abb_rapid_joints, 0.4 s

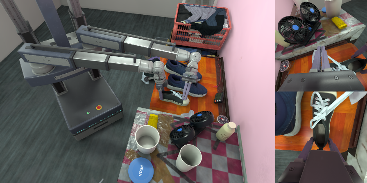R joints -49 177 155 -1 -78 5, 569 413 32, 15 14 -98, 69 -73 0, 51. L joints 39 150 135 55 -89 80, 706 455 129, 53 -63 -57, -82 -55 -15, 2. Torso joints 356. Camera 1034 -57 912, -52 31 -80, 53 85 -1
T_ROB_R: MoveAbsJ [-48.5,176.5,154.5,-0.8,-78.1,5.1], vmax, fine, tool0;
T_ROB_R: g_MoveTo 50.7;
T_ROB_L: MoveAbsJ [39.3,150.2,135.0,55.1,-89.4,79.6], vmax, fine, tool0;
T_ROB_L: g_MoveTo 2.2;
Set_torso [356.2];

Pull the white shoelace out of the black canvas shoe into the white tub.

T_ROB_R: g_MoveTo 41.3;
T_ROB_L: MoveAbsJ [39.3,159.0,144.0,58.7,-84.9,75.4], vmax, fine, tool0;
T_ROB_L: g_MoveTo 4.1;
